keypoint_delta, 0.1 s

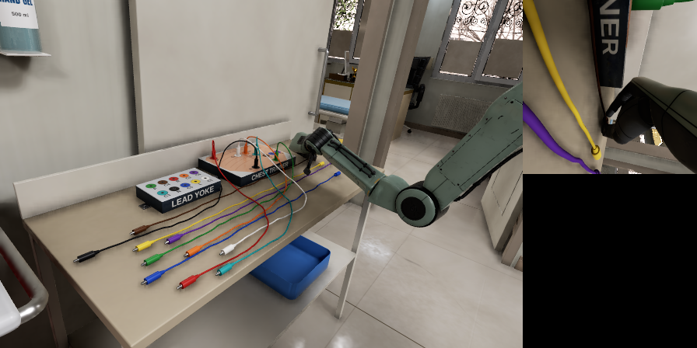R 226 409 1160, 50 57 65, -74 -11 67, 7, tips 18 38 148, 21 75 150, 8 53 89, -14 49 80. Base. Camera 424, 4 40 92, 100 -9 0

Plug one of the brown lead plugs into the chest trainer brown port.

R501502500495500503502501497t502502500i500498500m500500500r500500499 B500500500
